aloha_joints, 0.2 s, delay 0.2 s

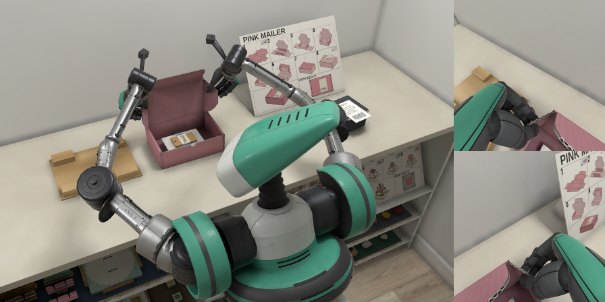R joints 115 28 -66 77 60 -94 110, 717 -109 981, 28 50 -82, 57 -77 -28, 0, tips 15 38 124, 21 52 125, 4 53 125, -13 51 122, -27 49 110. L joints 119 33 -72 78 66 -91 109, 718 132 979, 27 -51 -82, -58 -77 28, 0, tips 15 -37 124, 21 -51 125, 4 -52 126, -12 -53 121, -27 -49 109. Torso joints 89. Base. Camera -506 453 1890, 67 -34 -66, -44 -90 2
[2.075, 0.570, -1.255, 1.359, 1.144, -1.582, 1.894, 0.00, 0.015, -0.037, 0.124, 0.021, -0.051, 0.125, 0.004, -0.052, 0.126, -0.012, -0.053, 0.121, -0.027, -0.049, 0.109, 2.009, 0.495, -1.146, 1.350, 1.042, -1.648, 1.916, 0.00, 0.015, 0.038, 0.124, 0.021, 0.052, 0.125, 0.004, 0.053, 0.125, -0.013, 0.051, 0.122, -0.027, 0.049, 0.110, 0.089, 0.000, 0.000, 0.000]

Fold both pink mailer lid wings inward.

[2.048, 0.575, -1.244, 1.480, 1.084, -1.660, 2.293, 0.00, 0.018, -0.051, 0.119, 0.020, -0.044, 0.122, 0.004, -0.047, 0.123, -0.012, -0.052, 0.121, -0.027, -0.049, 0.109, 1.996, 0.494, -1.163, 1.459, 1.005, -1.721, 2.306, 0.00, 0.016, 0.051, 0.119, 0.020, 0.047, 0.123, 0.004, 0.048, 0.123, -0.012, 0.048, 0.120, -0.027, 0.049, 0.110, 0.087, 0.000, 0.000, 0.000]
